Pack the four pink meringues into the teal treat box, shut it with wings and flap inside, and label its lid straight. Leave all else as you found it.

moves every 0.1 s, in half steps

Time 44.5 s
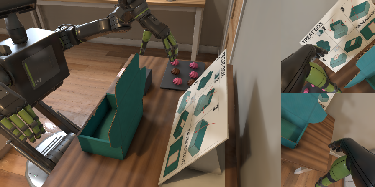C538 R411605353500600500589500455096t515488623i521606624m504606625r487607622l472604602e315571353 L506595423500600501411500545096t515512623i521394624m504394625r487393622l472396602e469589496

hold
hold
hold
hold
hold
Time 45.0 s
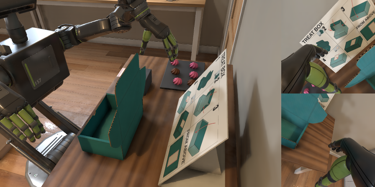C538 R411605353500600500589500455096t515488623i521606624m504606625r487607622l472604602e315571353 L506595424500600501411500545096t515512623i521394624m504394625r487393622l472396602e469589496

R497496498
R493494490500502497500
R488494483501504496500e484516498
R484494475502506494500e480522497
R482494468502506491500e476530495
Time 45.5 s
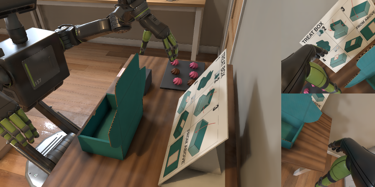C538 R409604348504600501588497452096t515488623i521606624m504606625r487607622l472604602e312574352 L506595424500600501411500545096t515512623i521394624m504394625r487393622l472396602e469589496

R480498464502504491500e475536493
R479500461503504490500e473542492
R480502460504504491500e480550487
R482508461504504491500e484556485
R488514463504502491500e487560485
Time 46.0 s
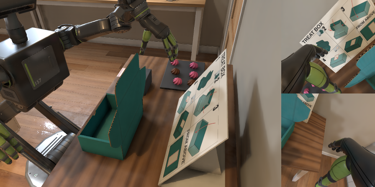C538 R404606337514599505585490448096t515488623i521606624m504606625r487607622l472604602e305587349 L506595424500600501411500545096t515512623i521394624m504394625r487393622l472396602e469589496

R494516468503498490500
R502520474504496491500e502562481
R511520479503494492500e514560478
R522520484500490493500e525554477
R530520493499488494500e535550474
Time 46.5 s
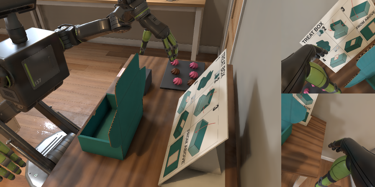C538 R407612330522597509587485454096t515488623i521606624m504606625r487607622l472604602e308604343 L506595424500600501411500545096t515512623i521394624m504394625r487393622l472396602e469589496

R537516501498486496500
R544510508495484496500
R547506514492482497500e551528479 Le500500497
R548500516491484498500e549514482
R547494518488484499500e549504485 Le500498500
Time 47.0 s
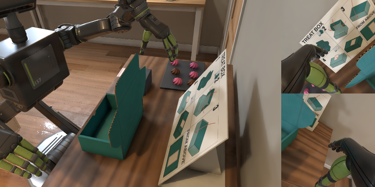C538 R419615332522597507593481468096t515488623i521606624m504606625r487607622l472604602e321613337 L506595424500600501411500545096t515512623i521394624m504394625r487393622l472396602e469589496

R544496521487484500500e545500487
R540492520487486500500e543498487
R535490520489488501500e539492492 Le497498500
R528488519490490500500e534492496
R521488516490492500500e524494498
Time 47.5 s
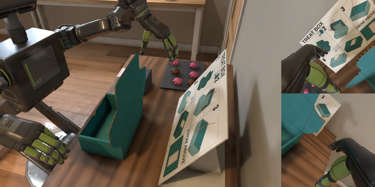C538 R429613336521598499596479482096t515488623i521606624m504606625r487607622l472604602e332612335 L506595424500600501411500545096t515512623i521394624m504394625r487393622l472396602e469589496

R516492512493494500500e516490499
R511494509496496499500
hold
hold
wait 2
R498496503
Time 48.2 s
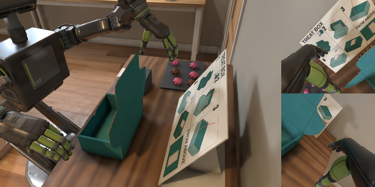C538 R431612337521598497597479485096t515488623i521606624m504606625r487607622l472604602e335611334 L506595424500600501411500545096t515512623i521394624m504394625r487393622l472396602e469589496

R498494506
hold
hold
hold
L508512516500492500500t500489501i500511501m500512500r500512500l500509505
L518526532500482500500
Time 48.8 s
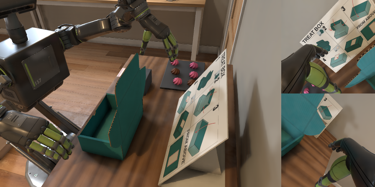C538 R431612337521598497597479485096t515488623i521606624m504606625r487607622l472604602e335611334 L507596425500600501410500543096t515510624i521397625m504396625r488396622l472397603e469589497

L529540545500474500500t500487501i500513501m500512500r500512500l501509504
L533548553498470499500t500488500i500511500m500512500r500512500l501509503
L535552557498466499500t500495500i500502500m500501500r500506500l500505502
L535552557500466500500t500484500i500507500m500504500r500506500l500505502
L536552555500466500500t500498500i500500499m500501500r500503500l500504501
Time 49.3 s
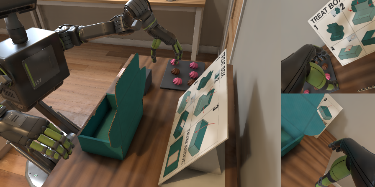C538 R431612337521598497597479485096t515488623i521606624m504606625r487607622l472604602e335611334 L516610438500600501401500515067t515493625i521411626m504410625r488412622l472410609e472598506

L536550555500466500500t501484499i500509500m500507499
L534552554500466500500t500503500i500502500m500504500
L536552555500466500500t500492499i500506500
L536552555499466502500t499507500i500498500
L536552555499466502500i500498500
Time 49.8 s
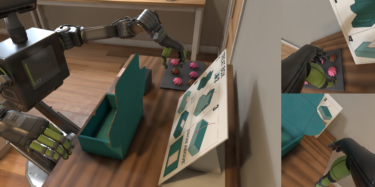C538 R431612337521598497597479485096t515488623i521606624m504606625r487607622l472604602e335611334 L526624452500600500401500483052t515484624i521419625m504415625r488415622l473413609e473606513

L534552554500468500500
L533548553501470498500t500503500
L526538542500474500500
L517526531500482500500
L509512517
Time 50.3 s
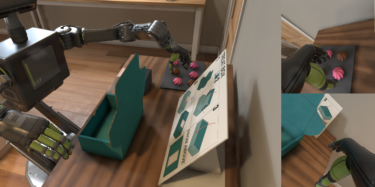C538 R431612337521598497597479485096t515488623i521606624m504606625r487607622l472604602e334611334 L534636464500600500409500459060t515490624i521416626m504415625r488415622l473413609e473612517

L502502507500498500500
hold
hold
hold
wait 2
L498498499
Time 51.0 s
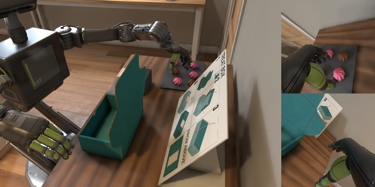C538 R431612337521598497597479485096t515488623i521606624m504606625r487607622l472604602e334611334 L534637465500600500409500458060t515490624i521416626m504415625r488415622l473413609e473612517

hold
hold
hold
L498520506e500506510
L495542506e498518516
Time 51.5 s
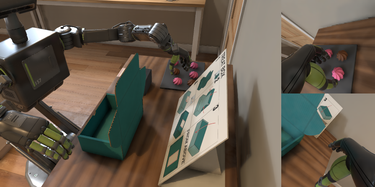C538 R431612337521598497597479485096t515488623i521606624m504606625r487607622l472604602e335611334 L534640465500600500409500458060t515490624i521416626m504415625r488415622l473413609e473612517

L495550506500498497500e498524516
L498546506t500495500i500505500m500505500r500505500l500504500
L499542504500500500500
L499534502t500495500i500505500m500505500r500505500l500504500
L499520502t500496500i500505500m500505500r500505500l500504500
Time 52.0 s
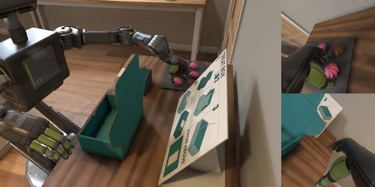C538 R431612337521598497597479485096t515488623i521606624m504606625r487607622l472604602e335611334 L534652465500600500409500458050t515485624i521421626m504420625r488420622l473418610e473618520

Lt500496500i500505500m500505500r500505500
Lt500496500i500505500m500505500r500505500l500504500
L499498502t500496500i500506500m500505500r500505500l500503500
Lt500496500i500506500m500505500r500505500l500504500
Lt500501500i500506500m500502500r500505500l500504500
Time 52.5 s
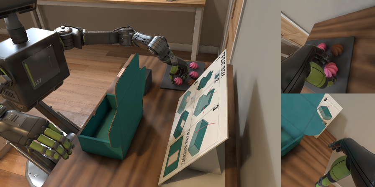C538 R431612337521598497597479485096t515488623i521606624m504606625r487607622l472604602e335611334 L534652465500600500409500458039t515482625i521428626m504427626r488428622l473424610e473619520

Lt500497499i500502499r500506500l500508500
Lt501493499i500502499
L499494502t501493499i500500499
L499470502i500502500m500502500
L496442502t500496500m500503499r500501500
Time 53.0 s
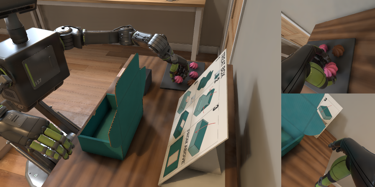C538 R431612337521598497597479485096t515488623i521606624m504606625r487607622l472604602e335611334 L534648465500600500410500457039t515481624i521428625m504427626r488433622l473431610e473618520

L484424495500504500500i500504500
L464422488500508500500
L435440476500514500500e499472504
L412464467500520500500e497468518
L401480465500522500500t500494499m500501500e495458524
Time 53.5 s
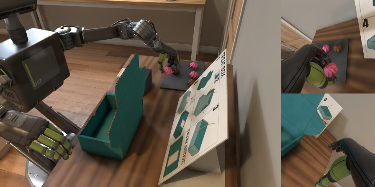C538 R431612337521598497597479485096t515488623i521606624m504606625r487607622l472604602e335611334 L518633459501600500405501469039t515482625i521429626m504428625r488434622l473431610e473609521

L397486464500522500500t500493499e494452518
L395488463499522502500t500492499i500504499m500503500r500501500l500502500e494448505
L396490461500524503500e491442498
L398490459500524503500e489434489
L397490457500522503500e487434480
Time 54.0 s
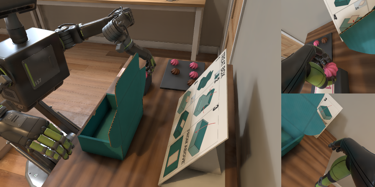C538 R431612337521598497597479485096t515488623i521606624m504606625r487607622l472604602e335611334 L490630448501600500401501490038t515481624i521429625m504428626r488435622l472433610e471594522

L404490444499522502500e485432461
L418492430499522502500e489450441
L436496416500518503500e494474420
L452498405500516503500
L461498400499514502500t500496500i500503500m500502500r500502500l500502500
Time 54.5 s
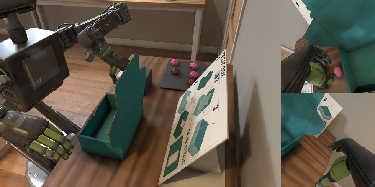C538 R431612337521598497597479485096t515488623i521606624m504606625r487607622l472604602e335611334 L471629426500600500400500508028t515474624i521433625m504430625r488435622l472433610e468583504

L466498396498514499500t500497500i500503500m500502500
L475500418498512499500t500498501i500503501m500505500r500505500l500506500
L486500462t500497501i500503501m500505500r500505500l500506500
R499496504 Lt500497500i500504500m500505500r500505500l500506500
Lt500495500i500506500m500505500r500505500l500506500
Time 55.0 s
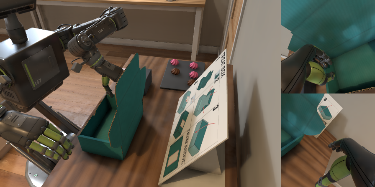C538 R431612337521598497597479485096t515488623i521606624m504606625r487607622l472604602e335611334 L467629412500600500401500514018t515470624i521438625m504437625r488441622l472441610e465584489

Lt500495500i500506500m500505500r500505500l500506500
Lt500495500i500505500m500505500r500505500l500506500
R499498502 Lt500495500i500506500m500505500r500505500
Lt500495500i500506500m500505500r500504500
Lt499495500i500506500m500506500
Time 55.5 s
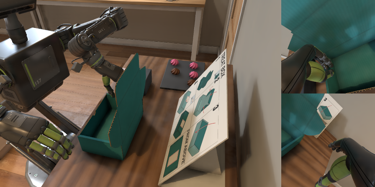C538 R431612337521598497597479485096t515488623i521606624m504606625r487607622l472604602e335611334 L467629412500600500401500514002t516463625i521446626m504444626r488449622l472447610e465584489

Lt499499500i500501500m500501500r500496500l500497500
L503498512500504497500t500514500i500485500m500485500r500483500l500483500
L507498523498510493500t500527500i500474500m500476500r500470500l499475500
L513496533496516489500t500527500i500472500m500474500r500476500l500474500
L515496537495518486500i500482499m500482500l501485500
